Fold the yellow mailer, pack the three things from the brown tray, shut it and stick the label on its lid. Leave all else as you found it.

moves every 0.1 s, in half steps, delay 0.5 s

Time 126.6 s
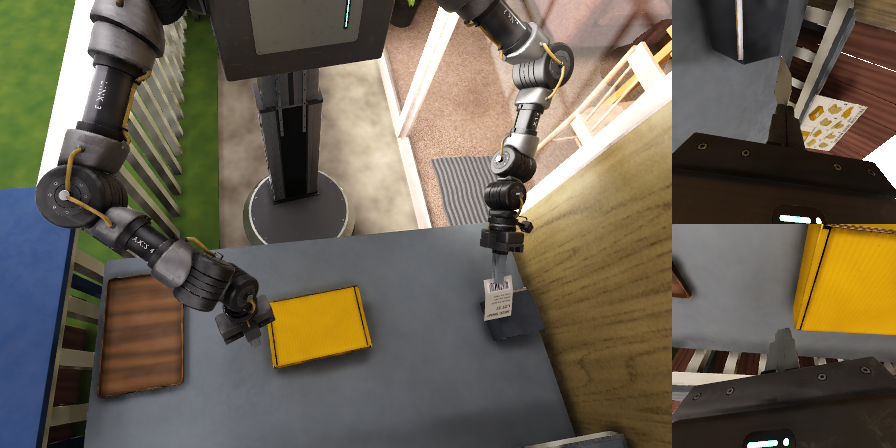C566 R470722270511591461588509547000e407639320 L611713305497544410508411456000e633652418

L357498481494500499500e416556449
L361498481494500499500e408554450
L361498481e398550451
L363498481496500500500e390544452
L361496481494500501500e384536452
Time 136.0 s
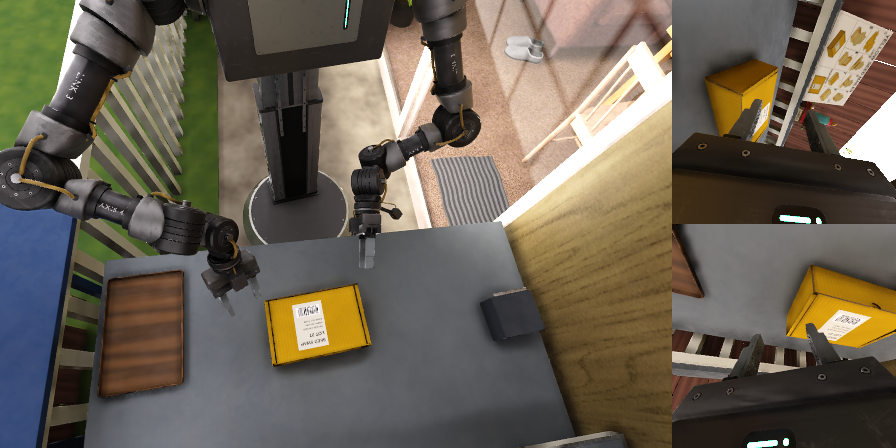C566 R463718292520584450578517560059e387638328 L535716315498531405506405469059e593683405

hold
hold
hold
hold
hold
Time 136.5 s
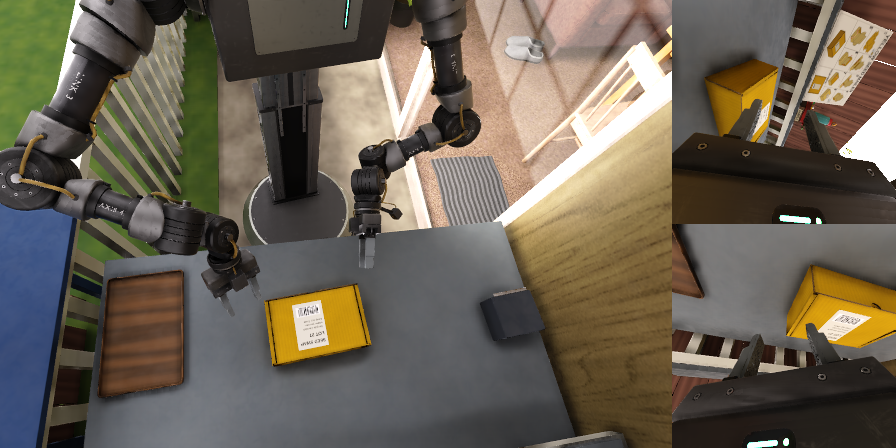C566 R463718292520584450578517560059e387638328 L535716315498531405506405469059e593683405

done
